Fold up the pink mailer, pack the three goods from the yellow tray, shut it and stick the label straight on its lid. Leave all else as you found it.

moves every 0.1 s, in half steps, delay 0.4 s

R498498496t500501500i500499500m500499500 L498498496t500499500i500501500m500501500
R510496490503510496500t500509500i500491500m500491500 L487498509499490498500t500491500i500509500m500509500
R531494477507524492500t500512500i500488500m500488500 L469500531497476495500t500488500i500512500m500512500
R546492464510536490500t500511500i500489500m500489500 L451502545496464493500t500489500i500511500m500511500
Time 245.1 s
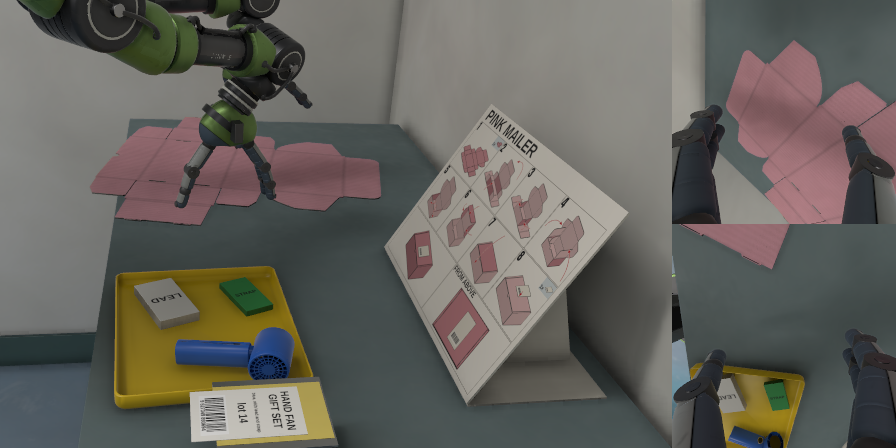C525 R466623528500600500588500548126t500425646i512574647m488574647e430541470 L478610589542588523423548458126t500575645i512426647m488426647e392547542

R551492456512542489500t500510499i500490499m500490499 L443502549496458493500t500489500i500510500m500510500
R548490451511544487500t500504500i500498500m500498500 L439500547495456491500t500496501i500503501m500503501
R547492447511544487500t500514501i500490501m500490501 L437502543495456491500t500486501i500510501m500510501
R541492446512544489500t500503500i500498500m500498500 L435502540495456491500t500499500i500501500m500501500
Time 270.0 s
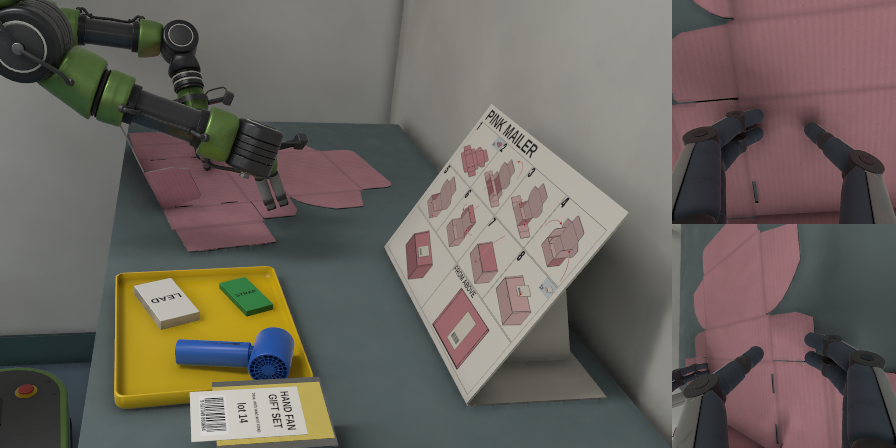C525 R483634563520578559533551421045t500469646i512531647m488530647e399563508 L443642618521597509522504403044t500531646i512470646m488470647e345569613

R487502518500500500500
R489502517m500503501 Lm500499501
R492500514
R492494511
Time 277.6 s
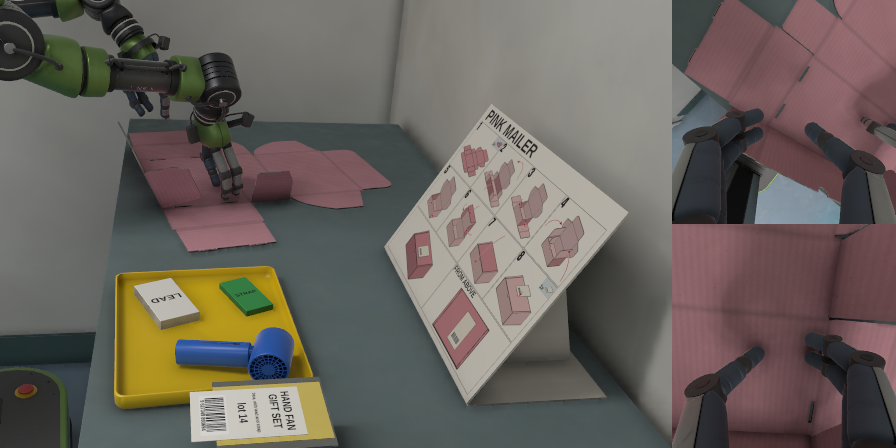C525 R457642583519598508555496417044t500470646i512531647m488530647e385566520 L413619621523596512581488443045t500532645i512470646m488470647e302569603

L490586507
L526554522501504497500
Rt500493502 L549512532498516496500
L564486529498526496500
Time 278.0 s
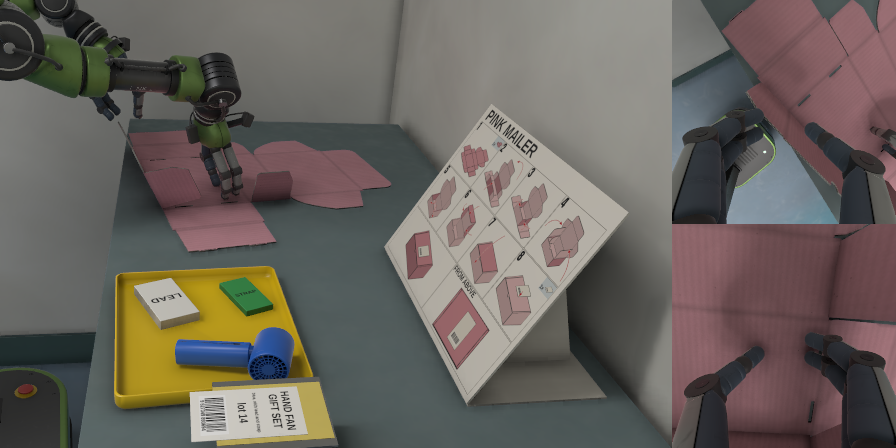C525 R457642583520598508555496417044t500469645i512531647m488530647e385566520 L400623620525596515591482463045t500532645i512470646m488470647e288565600

Rt500492502 L568482520497534495500
L566488508494538494500
L559494500493540492500i500502500
L553500492491542491500
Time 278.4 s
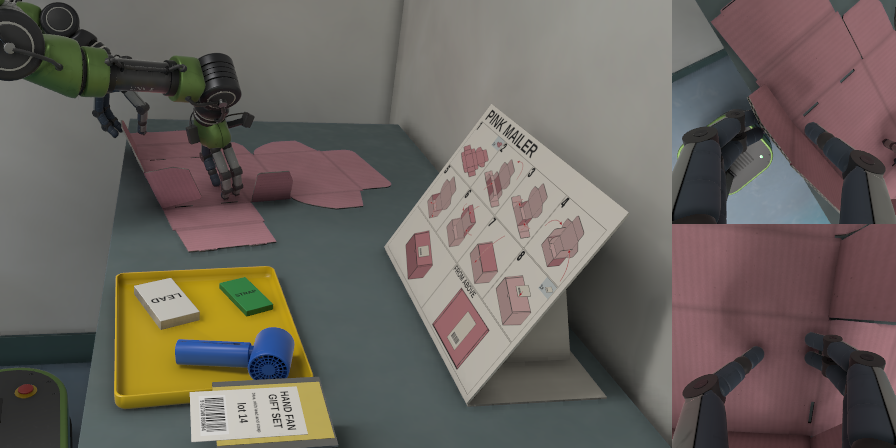C525 R457642583519598508555496417044t500469645i512531647m488530646e385566520 L405630624528595512589479459045t500532645i512469647m488470647e293566599

L545506487491542491500i500503500
L541512483489542492500
L536516478489540492500i500504500
Rt500491503m500502502 L531518474487540493500i500503499
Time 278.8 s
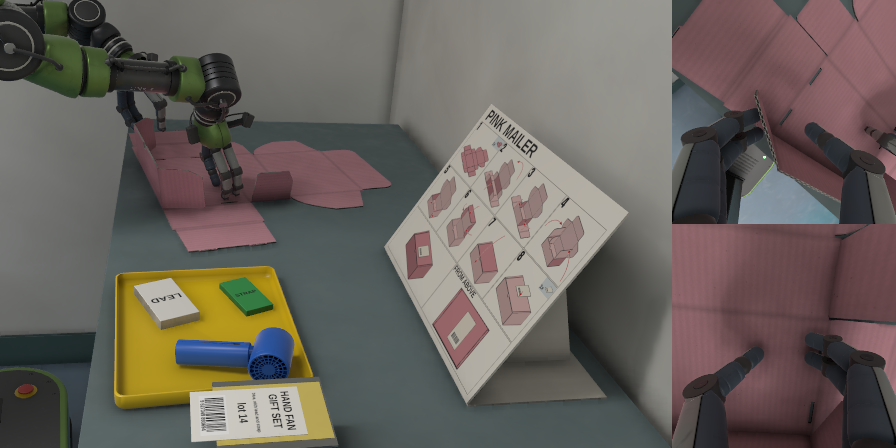C525 R457642583519598508555496417044t500469645i512531647m488530646e385566520 L414629624533594504578475443046t500532645i512467647m488470647e302569600

L528516469487540493500i500501499m500501499
L525514462488540495500m500504499
Rm500502501 L520512462489534497500i500499500
L511508474492522498500m500504499
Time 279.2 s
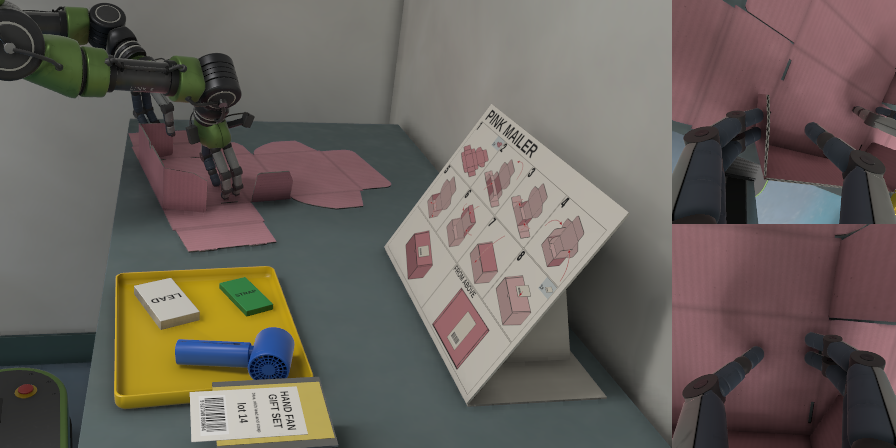C525 R457642583519598508555496417044t500469645i512531647m488530646e385566520 L421631620537592487558467425047t500532645i512470647m488466647e314571604

Rt500490502 L512502496494514497500m500504500
L522496524495516491500
L539492551496520484500m500503500
L555492572499512478500
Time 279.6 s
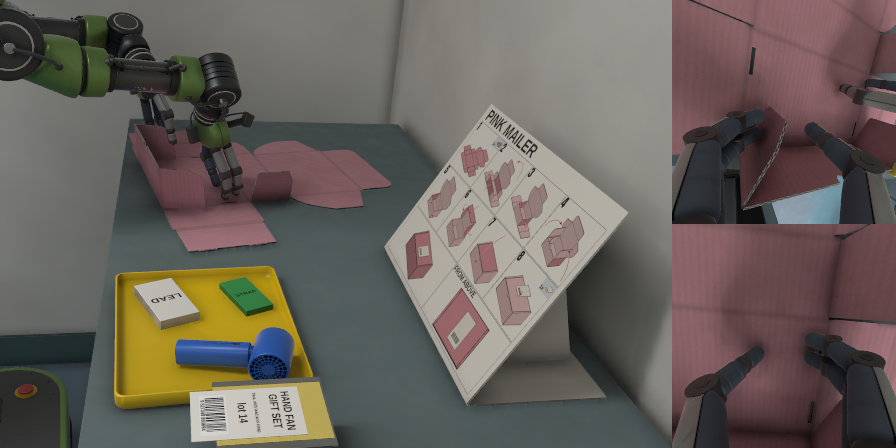C525 R457642583519598508555496417044t500469646i512531647m488530647e385566520 L424632614536590475541461418045t500532645i512470646m488468646e320572607

Rm500503501 L563496586501500477500
L560502595500490479500m500500501
Rt500490501 L554506600500484484500m500498500
Rm500504500 L547508604499482489500m500498500
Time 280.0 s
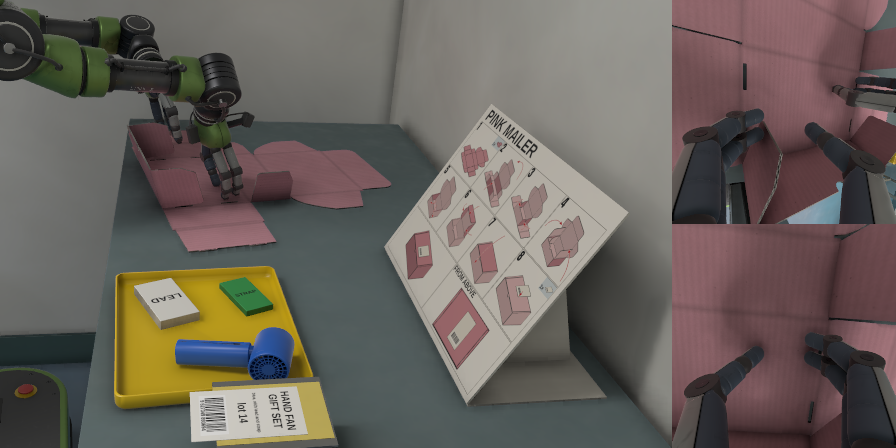C525 R457642583519598508555496417044t500469646i512531647m488530647e385566520 L429631618539587469530456415044t500532645i512470646m488471646e326572610

L544510606498482492500
Rt500490502 L542510607499484494500
Rm500504501 L536520592499486494500
L524538557
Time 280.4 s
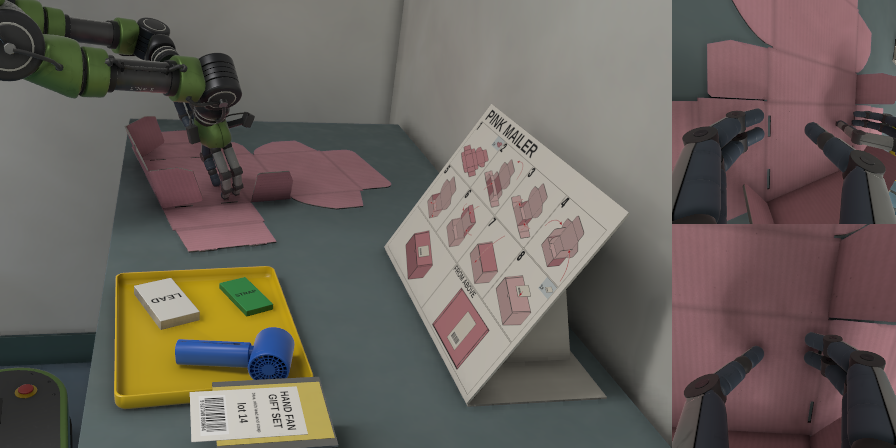C525 R457642583519598508555496417044t500469646i512531647m488530647e385566520 L439631634551581471529452417044t500532645i512470646m488471647e337570617

Rt500489502 L513550520
Rm500504502 L509538495
L508520485
L508506482
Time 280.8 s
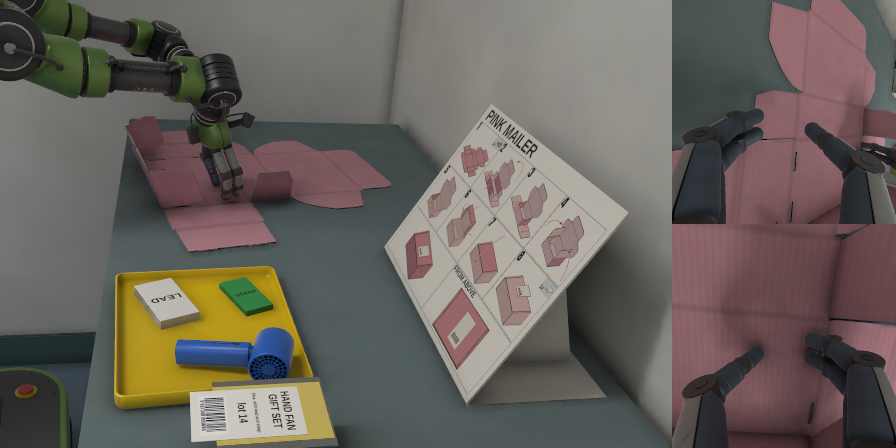C525 R457642583519598508555496417044t500469645i512531647m488530646e385566520 L446635652557578475535450421045t500532645i512470646m488470646e348566629

Rm500505502 L507502483
L506500485
Rt500489503 L505500488
L504494491
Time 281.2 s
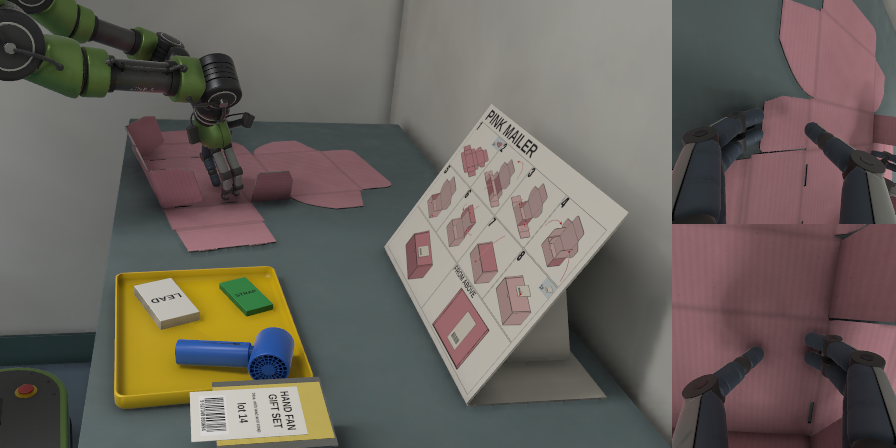C525 R457642583519598508555496417045t500469645i512531647m488530646e385566520 L448639652557578476535450421044t500532645i512470646m488470646e351565631

Rt500488503 L504484491m500505500
L504472491m500507500
Rm500505501 L505462488m500509500
Rt500487502 L508460485m500511499
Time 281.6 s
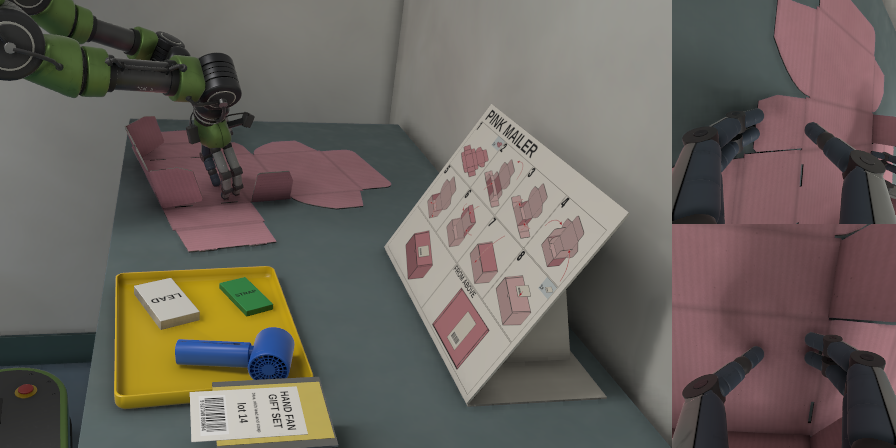C525 R457642583519598508555496417044t500469645i512531647m488530647e385566520 L448639650557579476535450421047t500532645i512470646m488465647e350565630

L509460479m500513499
L512462475m500515498
L513470473m500517497
Rt500486502 Lm500518497
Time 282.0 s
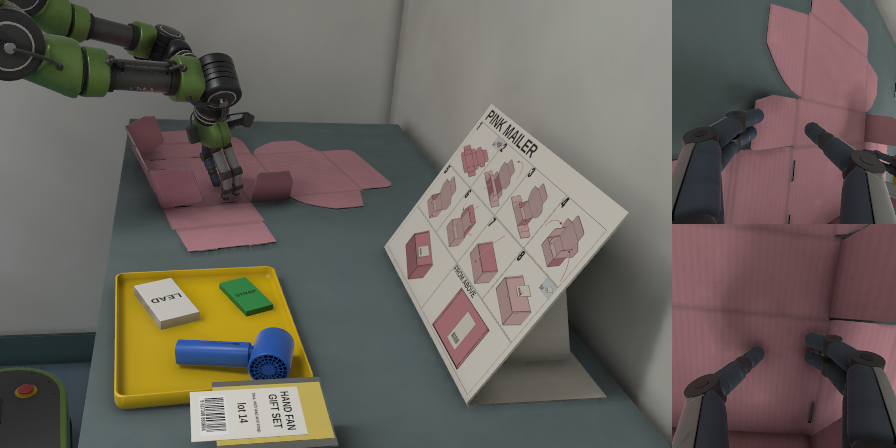C525 R457642583519598508555496417044t500469646i512531647m488530647e385566520 L448634649557579476535451421049t500532645i512470646m488462648e348566628

L508496485m500518497
Lm500517498
hold
Rt500486502
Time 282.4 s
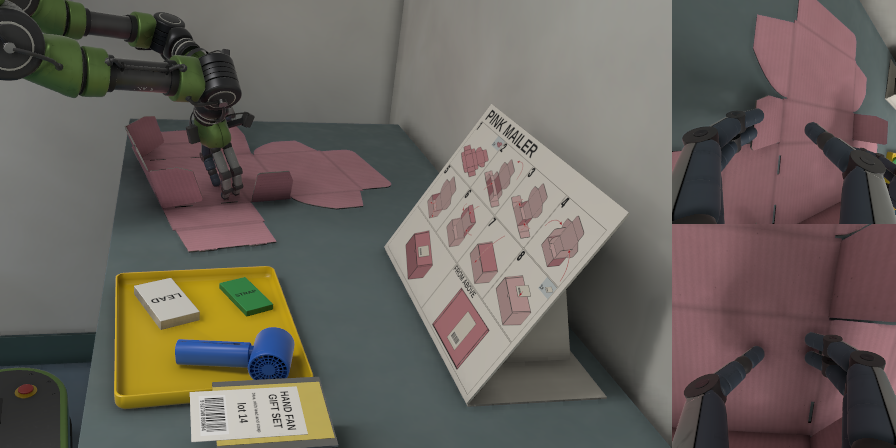C525 R457642583519598508555496417044t500469646i512531647m488530647e385566520 L450627646557579477535451420048t500532645i512470646m488464647e345568625

Lm500501501
Lm500497502
Rt500486502m500506501 Lm500494503
L501510497m500492503
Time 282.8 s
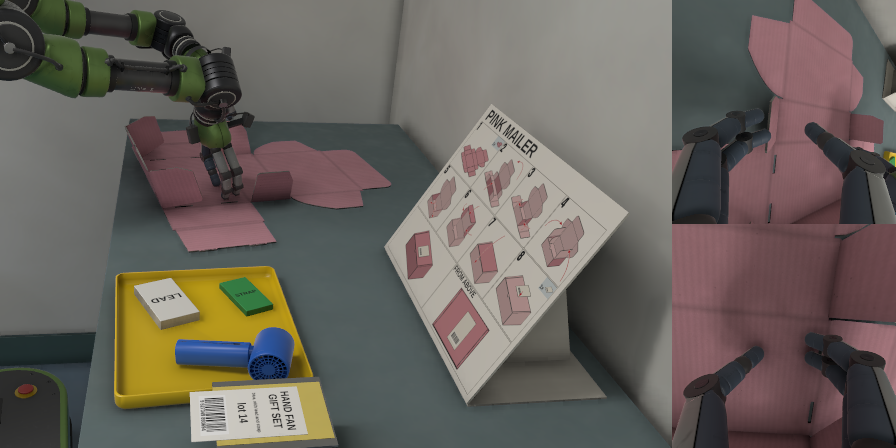C525 R457642583519598508556496417045t500469646i512531647m488530647e385566520 L450626645557579476535451420039t500532645i512470646m488480644e345568624

L492520523m500490504
Rt500485502 L479536553m500490503
L479554554m500492503
L490564535m500496500
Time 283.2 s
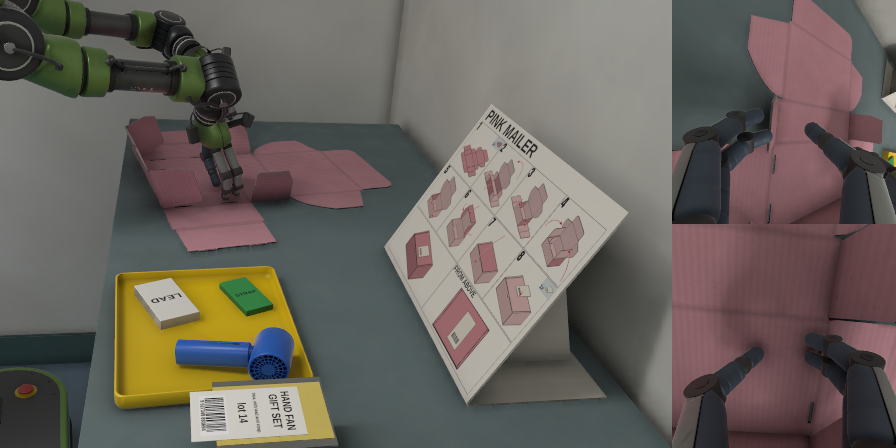C525 R457642583519598509556496417045t500469646i512531647m488530647e385566520 L450626645557579476535450421040t500532645i512470646m488479644e345568624

L503552494m500500499
L517528461
L529490445501502502500
L535462442505502504500
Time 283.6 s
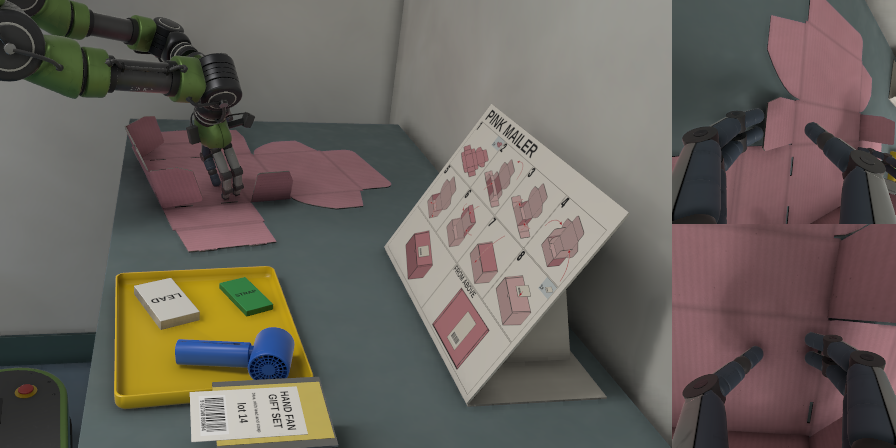C525 R457642583519598509556496417045t500468646i512531647m488530646e385566520 L447634652557578475535450421045t500532645i512470646m488468648e348566629

L537448441510506506500
Rm500505502 L534450436515508510500
L533464427521512514500
L535482422524514514500t500497500i500500501
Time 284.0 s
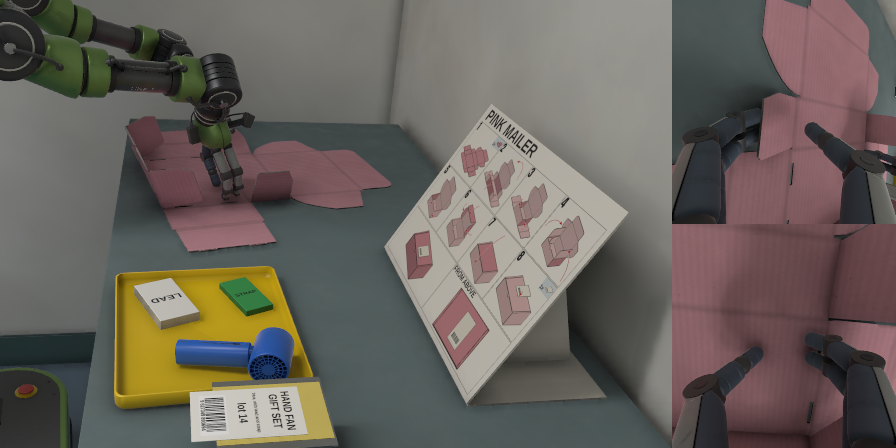C525 R457642583519598509556497417046t500468646i512531647m488531646e385566520 L451634645556579476535451420045t500532645i512469646m488470647e349566627

L534502420524516514500t500496499i500503499m500504499
L531518424524514514500t500490498i500507499m500509499
Rt500486502 L517522459519510522500t500491497i500508498m500510498
Rm500505501 L497516504513504532500t500498500i500502500m500505500
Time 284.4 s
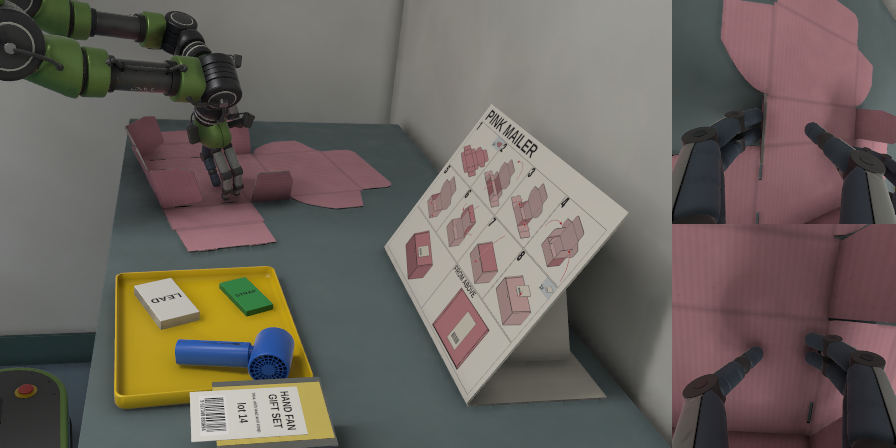C525 R457642583519598508556496417046t500468646i512531647m488531647e385566520 L456628635550584481533461414046t500532645i512469646m488468647e348567622

L483508541506498540500m500501500
L478504555504496545500t500503501
Rt500487502 L475504559504496545500t500497500i500503500m500503500
L477504558504496545500m500504500
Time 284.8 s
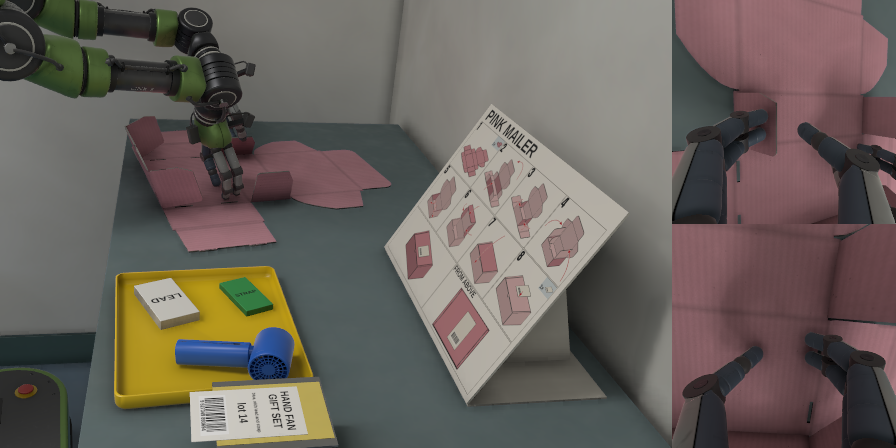C525 R457642583519598508556496417046t500468646i512531647m488530647e385566520 L459630624539591489530476408031t500523643i512475645m488474646e352567619

L483504544505496534500t500496499i500504499m500505499
Lt500495499i500505499m500505499
Lt500495499i500505499m500505499
L499502503t500499502i500502501m500502501
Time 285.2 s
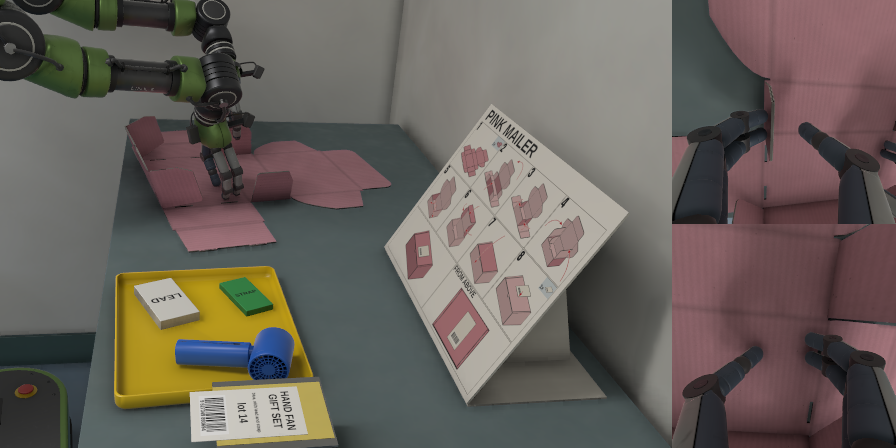C525 R457642583519598508556496417046t500468646i512531647m488531647e385566520 L455631633515599493536488408031t500524644i512475646m488475646e361563622

Lt500499502i500501501m500502501
Li500502501m500502501
Lt500496501i500503501m500504501
Lt500495500i500504500m500504500
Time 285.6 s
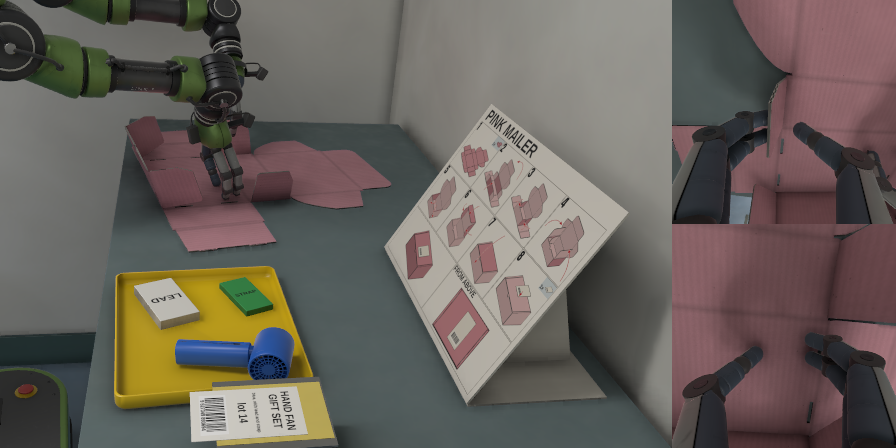C525 R457642583519598508556496417046t500468646i512531647m488531647e385566520 L453632637503600495539494408020t500518643i512480645m488480645e366560625

Lt500495500i500504500m500505500
Rt500488502 Lt500494500i500505500m500506500
Lt500495500
Lt500495500i500504500m500506500
Lt500495500i500505500m500506500
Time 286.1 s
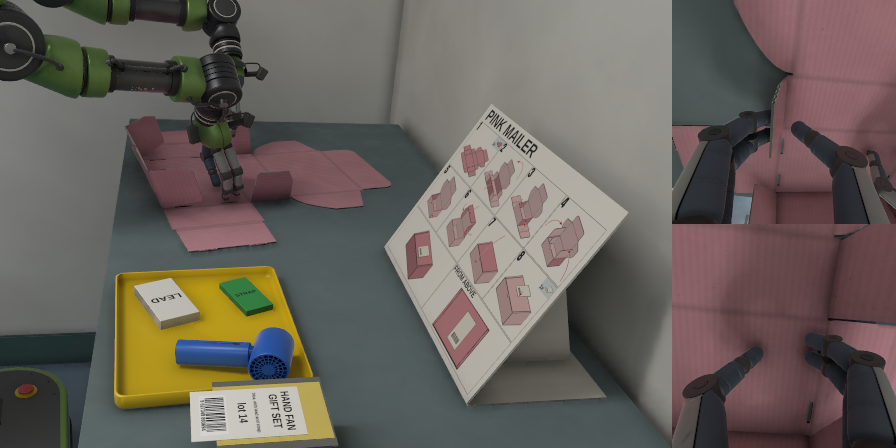C525 R457642583519598508556496417046t500468646i512531647m488531647e385566520 L453632638503600495539494408014t500515646i512483646m488484647e366560625

Lt500496500i500505500m500506499
Lt500499500i500505500m500501499
Lt500497499i500501500m500504499
L503504501t500487493i500508496m500511495
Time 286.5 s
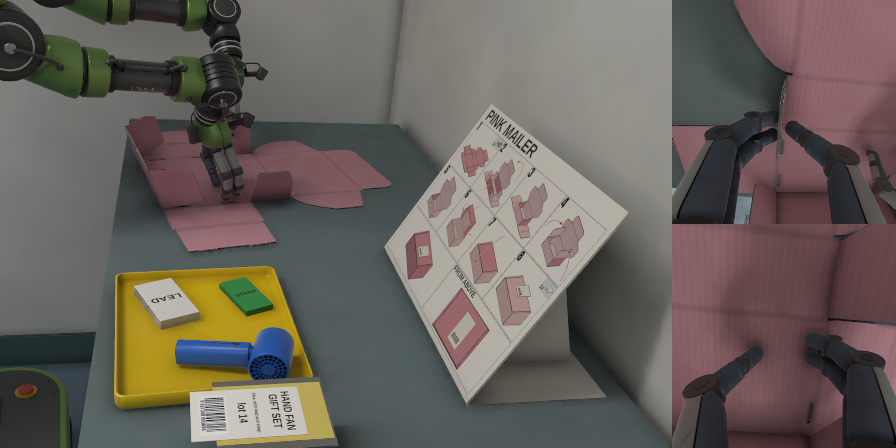C525 R457642583519598508556496417046t500468646i512531647m488531647e385566520 L453632637503600495539494408004t500509646i512487646m488488647e366560625

Lt500478487i500515492m500518491
Lt500474484i500519490m500522489
Lt500476485
hold
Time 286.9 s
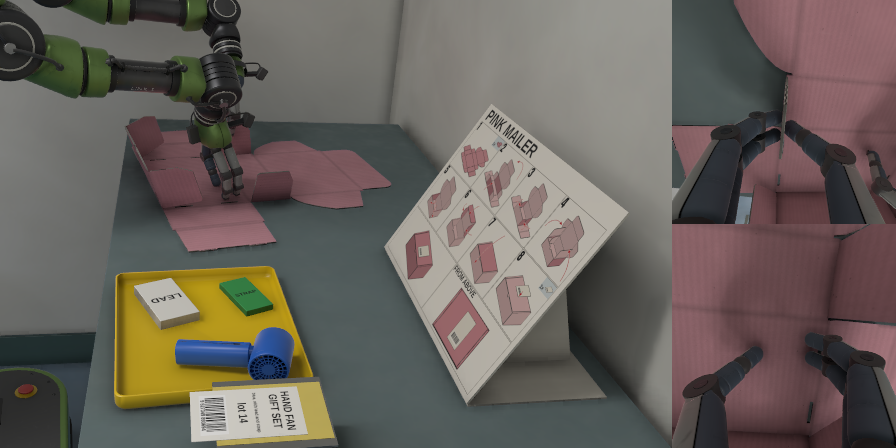C525 R457642583519598508556496417046t500468646i512531647m488531647e385566520 L453632637503600495539494408000t500508646i512490647m488491647e366560625

hold
L493498499505500488500t500477486
L483494493511500474500
L474492489515500465500
L470492487517500461500
L470496487517500459500
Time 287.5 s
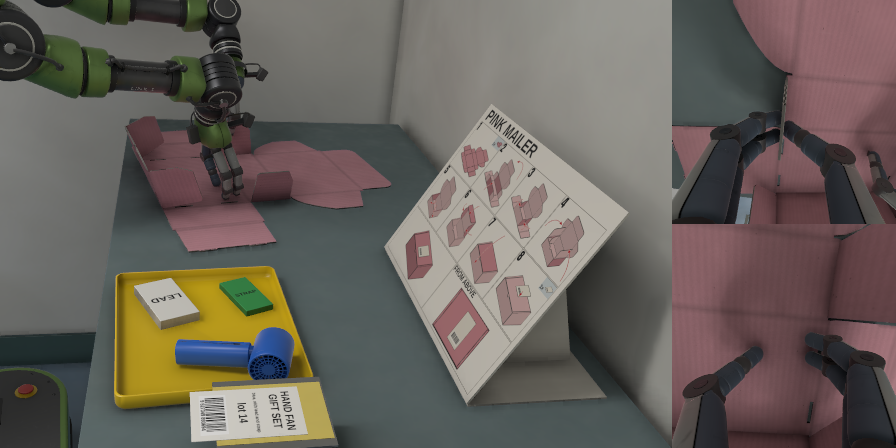C525 R457642583519598508556496417046t500468646i512531647m488531647e385566520 L453632637503600495539494408000t500505644i512491646m488492647e365560625

L470500487517500459500
Rt500489502m500505501 L470502487517502459500
L467506486517502461500
L467510486517500461500
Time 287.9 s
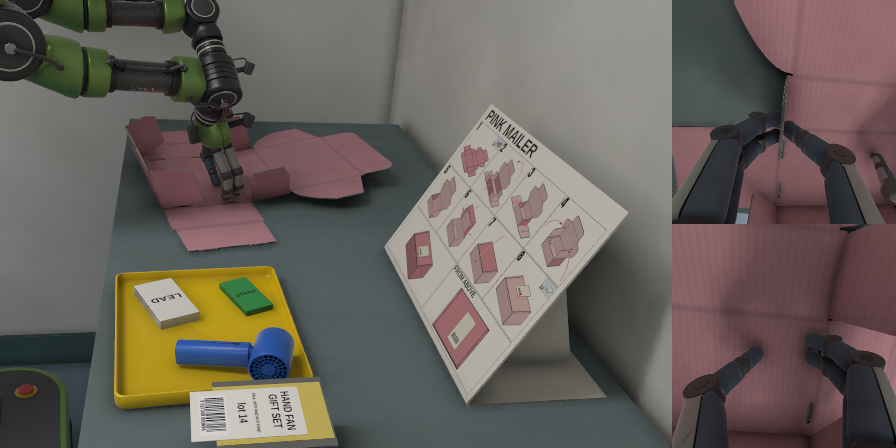C525 R457642583519598508556496417046t500468646i512531647m488531647e385566520 L450631636521598503538494407000t500505644i512491646m488492647e353566620

L465514485517500461500
L461520483516500462500
R495520498 L458526482515502465500
R483488493 L466524487512502475500
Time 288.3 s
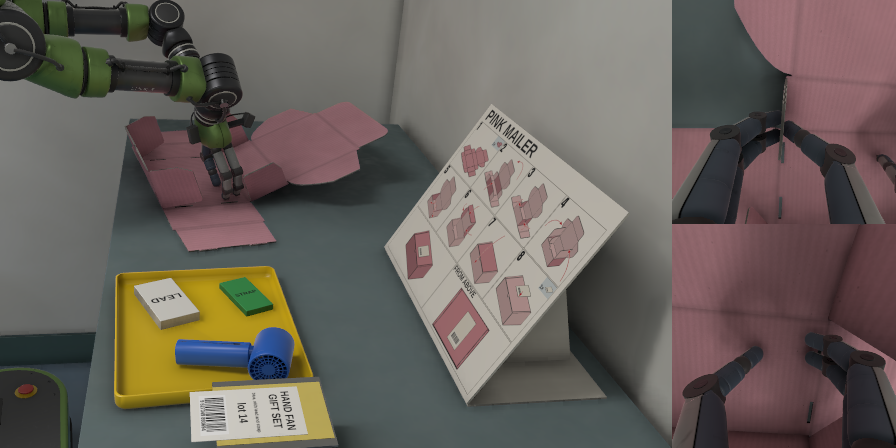C525 R457642583519598508556496417046t500468646i512531647m488531647e385566520 L446630634547587513535495407000t500505644i512491646m488492646e332571612

R467450486499506498500m500504501
R462414484503516501500m500499500 L488516495
R468394483508526502500t500505499m500497499 L490514494499500503500
R477400483512534505500t500509498m500496499 L492514493
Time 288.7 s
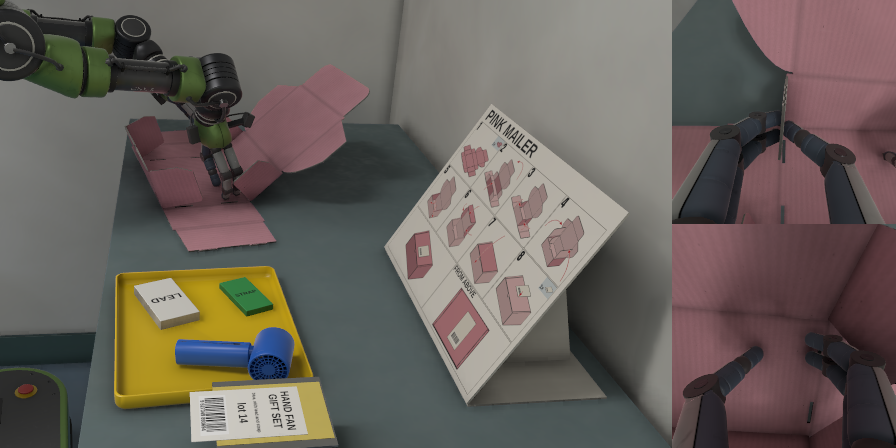C525 R457642583520598508555496417046t500468646i512531647m488532647e384567520 L440631632566572521534496406000t500505644i512491646m488492647e319572606

R489412479516538505500t500509498
R505430459520536507500
R519448435522532506500t500503500
R535470408523524505500
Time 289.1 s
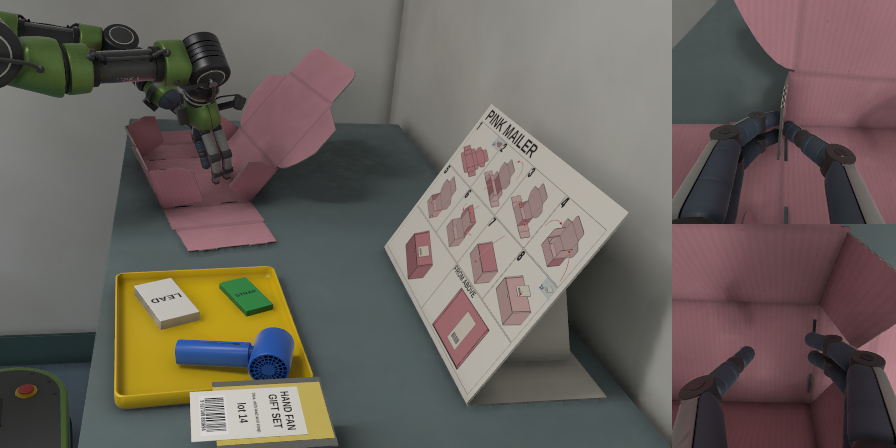C525 R451629581519598509547499412054t500461647i512531647m488533647e375570514 L439632632569569523534497406000t500505644i512491645m488491647e317572606

R542488393525516505500t500501500
R549502385526510502500
R552510386528508501500
R551526393532508501500
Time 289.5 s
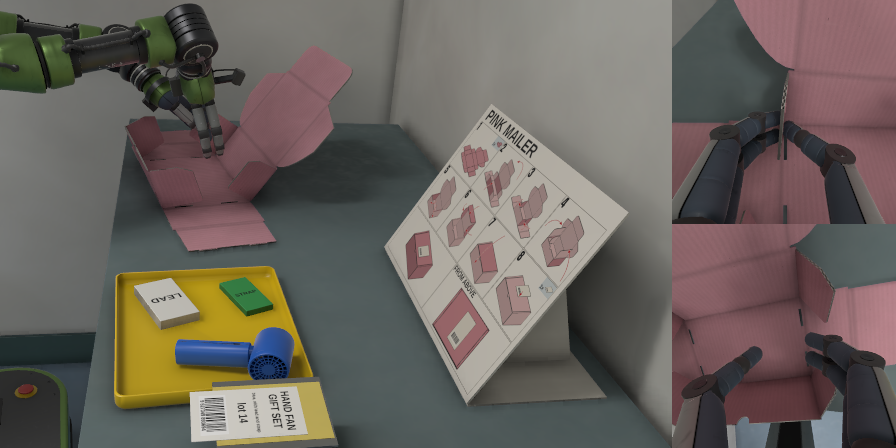C525 R452618575518597515529509405046t500467646i512531647m488531647e370571510 L439632632569569523534497406000t500505644i512491645m488491647e317572606

R550540400537510501500
R550554407540510499500
R548560412540508499500
R547562415542508498500
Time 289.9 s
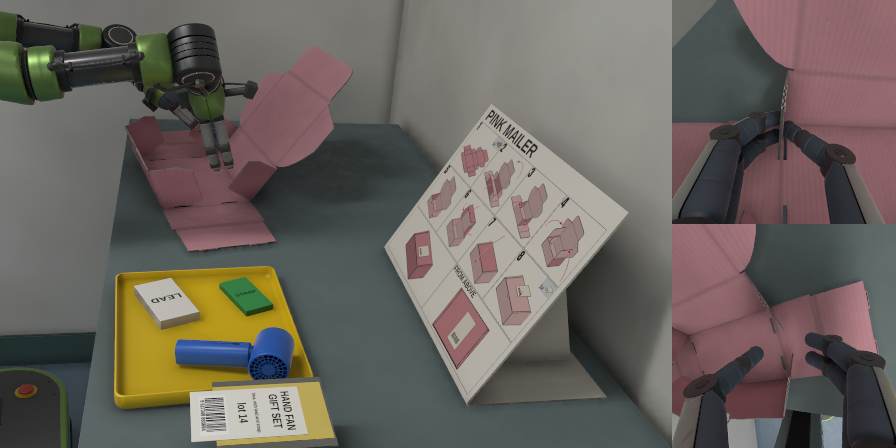C525 R461617554518593531520528406045t500469646i512531647m488531647e370571505 L439632632569569523534497406000t500505644i512491645m488491647e317572606

R544558422540508499500
R530540443527506499500
Lt500478487m500522488
hold
